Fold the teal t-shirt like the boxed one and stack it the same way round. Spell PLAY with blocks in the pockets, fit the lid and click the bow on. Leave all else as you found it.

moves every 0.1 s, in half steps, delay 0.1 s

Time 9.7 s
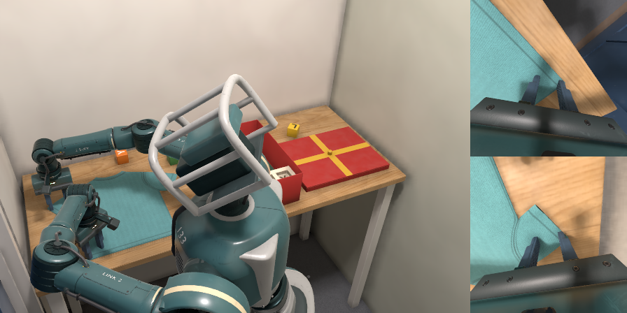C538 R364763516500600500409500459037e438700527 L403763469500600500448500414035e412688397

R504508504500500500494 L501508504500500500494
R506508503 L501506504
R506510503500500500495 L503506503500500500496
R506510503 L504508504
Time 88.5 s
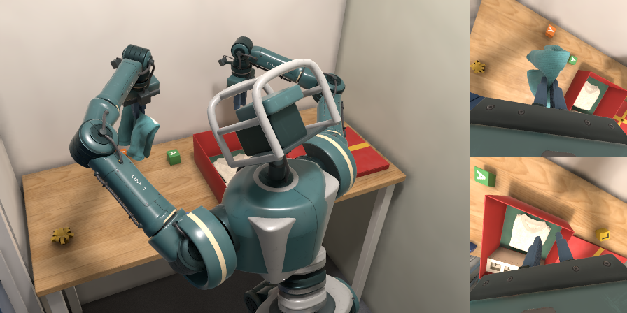C538 R507715590500600501550499586028e575682566 L432688536487596527578493562008e426650448

L510492513507466490500
L510492513507466490500
L512492513506466492500
L512492513506466492500
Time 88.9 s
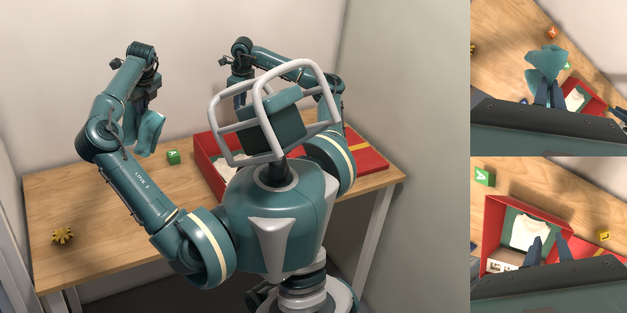C538 R507715590500600501550499586028e575682566 L434687538487595528560485578008e429648450

L512492513507466490500
L511494514507466490500
L511494514509466492500
L512494516509464492500
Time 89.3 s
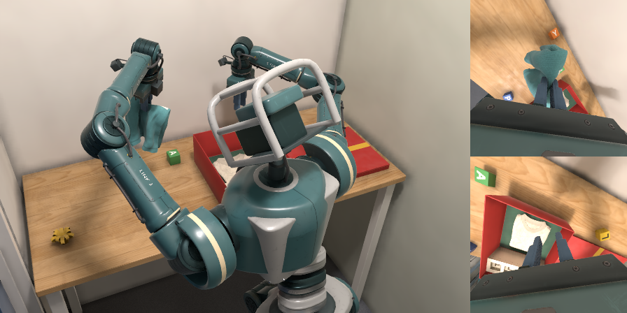C538 R507715590500600501550499586028e575682566 L437685541486595529539478590008e432647452

L511492514507466490500
L511494514507466490500
L511494514507466490500
L512494516507466490500
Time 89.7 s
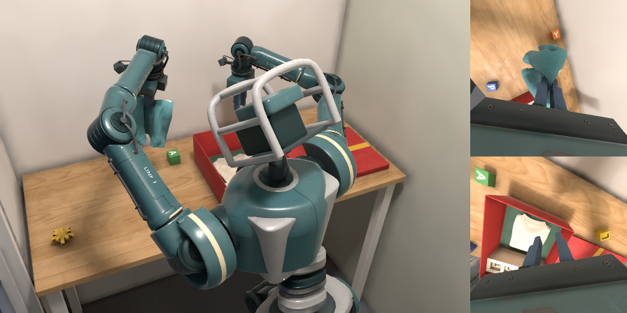C538 R507715590500600501550499586028e575682566 L439684544485594531514471595008e435646454

L512494516507466490500
L509496516507466490500
L511496514507466490500
L511494514506468492500
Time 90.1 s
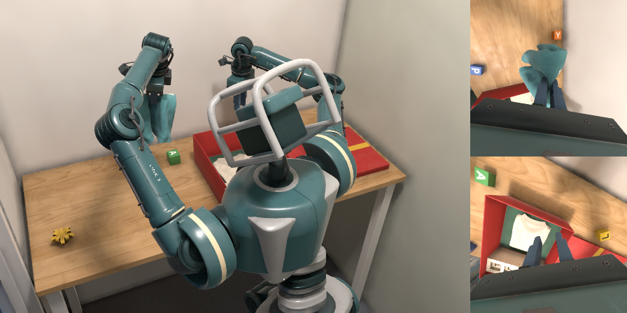C538 R507715590500600501550499586028e575682566 L442683548484594531489467594008e438645457

L510494513507472493500
L508496512506476495500
L508498509506480495500
L507498507503482494500
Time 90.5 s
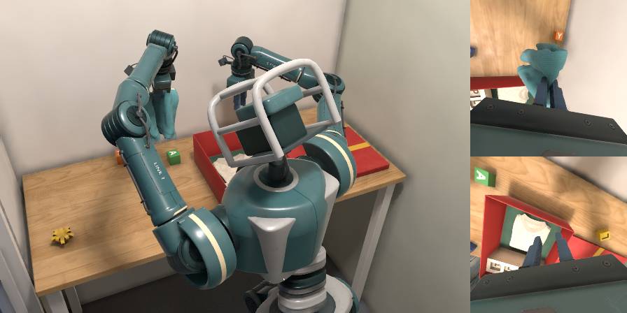C538 R507715590500600501550499586028e575682566 L444682550482593532469464588008e442645459

L504496507503484494500
L503498506503488497500
L503500503501492499500
L501498501501496499500
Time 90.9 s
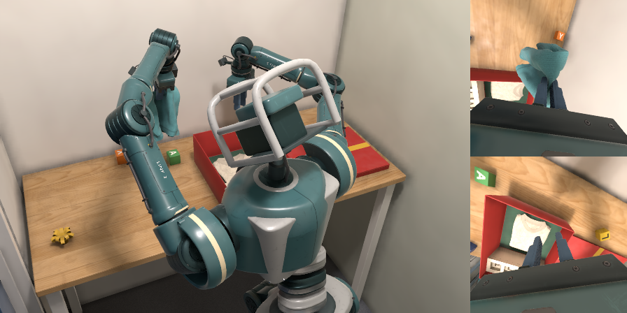C538 R507715590500600501550499586028e575682566 L444682551481593532460463584008e443645461

hold
hold
hold
hold
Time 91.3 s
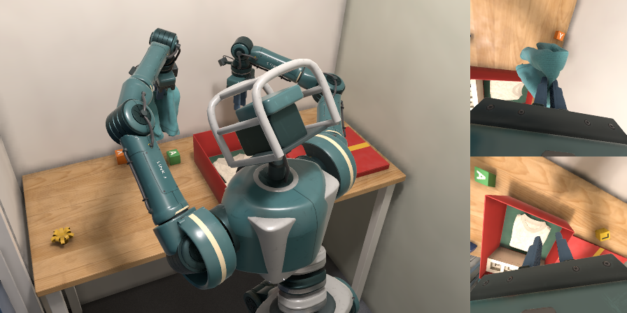C538 R507715590500600501550499586028e575682566 L445682552482593532459463583008e444645461

B498497499
B494491499
B490484498
B486479497
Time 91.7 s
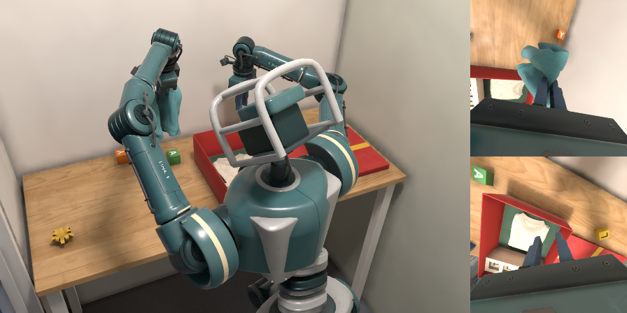C538 R510715591500600501550499586028e577682566 L447682552482593532459463583008e445645461

B483474495
B480470495
B478466494
B477464494
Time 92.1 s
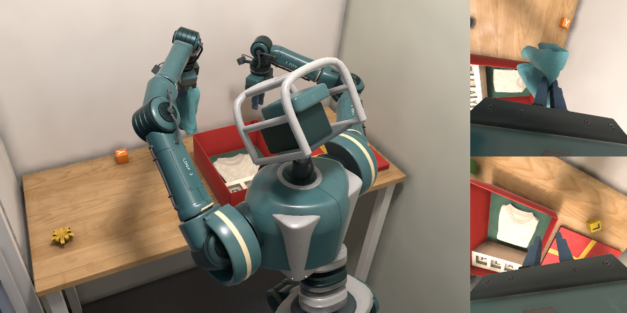C538 R525715593500600501551499586028e590681567 L462682555482593532460463584008e458645464

B476463494
B475463494
B476464494
B477465494
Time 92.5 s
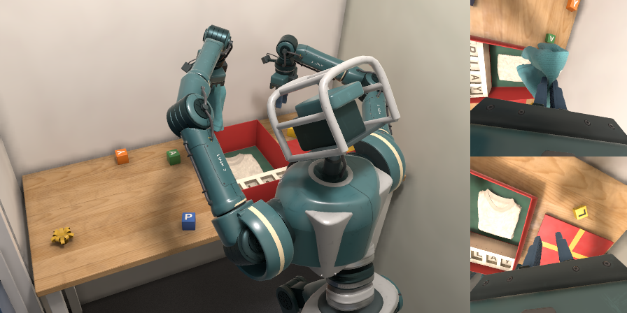C538 R544715595500600501553499585028e610682569 L480682559483593533462463585008e476645468

B479468494
B481472495
B485477496
B489482497
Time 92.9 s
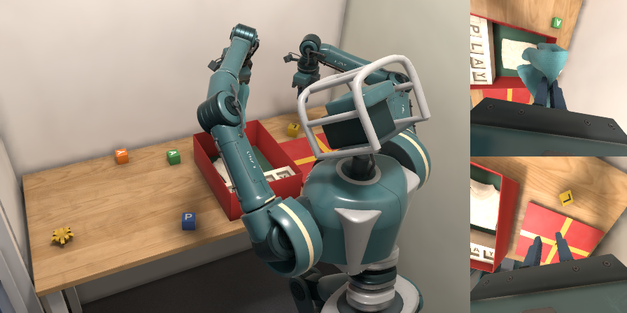C538 R564715597500600501554499584028e629682570 L499681562483593533463463585008e492645471

B492488498
B496494499
hold
hold
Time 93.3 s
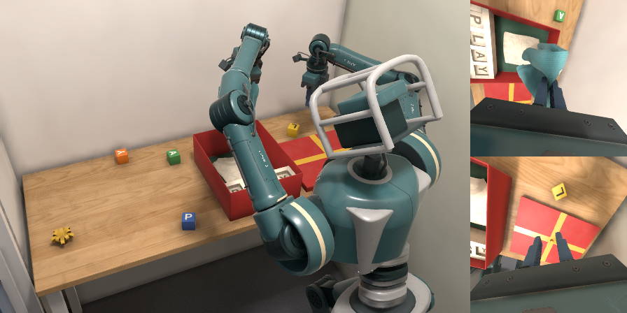C538 R570715598500600501555499584028e636682570 L505681563483593533464463585008e499645472

hold
hold
hold
hold
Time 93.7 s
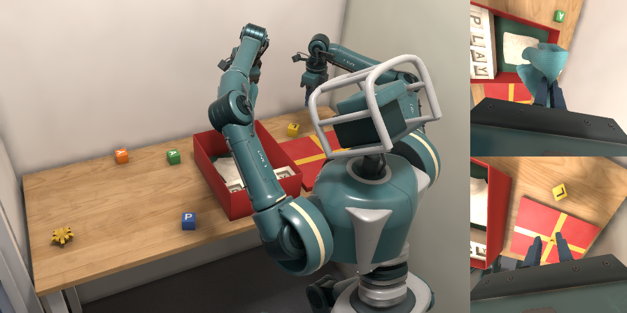C538 R570715598500600501555499584028e636682570 L505682563483593533463463585008e499645472

hold
hold
hold
hold
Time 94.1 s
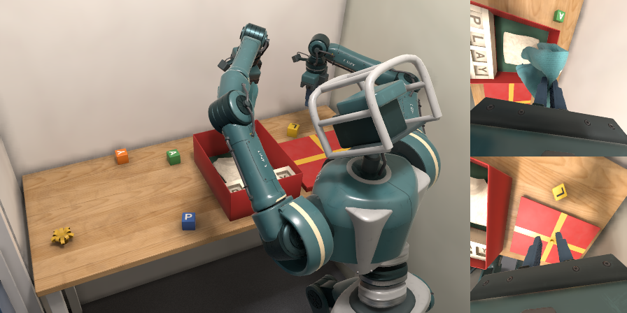C538 R570715598500600501555499584028e636682570 L505682563483593533463463585008e499645472

hold
hold
hold
hold
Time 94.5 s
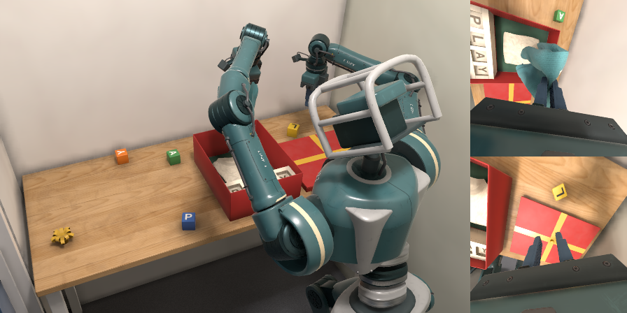C538 R570715598500600501555499584028e636682570 L505682563483593533463463585008e499645472

hold
hold
hold
hold
